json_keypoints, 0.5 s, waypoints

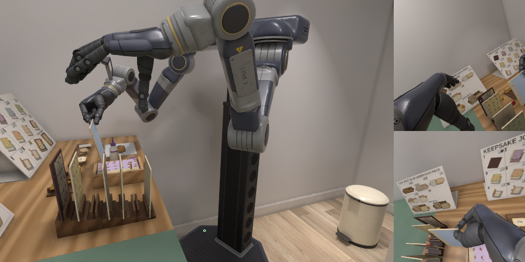R 523 -132 216, 31 74 -59, 80 -54 -27, 0, tips 15 39 124, 17 51 125, 7 45 63, -10 42 56, -22 41 51. L 599 177 338, 20 -45 -87, -73 52 -44, 96, tips 15 12 123, 21 -106 124, 4 -106 125, -13 -107 122, -28 -104 102. Base. Camera 781 568 371, -69 -67 -25, -70 71 2
{"right": {"points": [486.1, -221.3, 287.8, 515.1, -126.7, 219.1, 531.0, -137.6, 213.7], "thumb": [15.1, 39.5, 123.7], "index": [16.7, 51.3, 125.1], "middle": [6.5, 44.9, 62.8], "ring": [-10.1, 42.3, 56.1], "little": [-21.8, 41.2, 50.8]}, "left": {"points": [574.5, 231.4, 442.0, 556.3, 207.1, 312.2, 641.5, 147.2, 363.3], "thumb": [15.0, 12.0, 123.1], "index": [21.1, -105.6, 124.2], "middle": [4.0, -106.2, 125.3], "ring": [-12.6, -106.9, 121.5], "little": [-28.1, -104.4, 102.2]}, "base": [0.0, 0.0, 0.000]}

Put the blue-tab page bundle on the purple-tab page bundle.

{"right": {"points": [494.4, -275.1, 260.8, 492.9, -169.3, 203.5, 502.8, -178.8, 189.0], "thumb": [18.3, 61.5, 114.2], "index": [21.5, 29.2, 114.4], "middle": [6.5, 44.8, 62.6], "ring": [-10.5, 41.9, 56.5], "little": [-21.4, 41.3, 50.7]}, "left": {"points": [574.7, 231.3, 442.1, 556.5, 207.1, 312.3, 641.6, 147.1, 363.4]}, "base": [-0.1, 0.1, 0.000]}
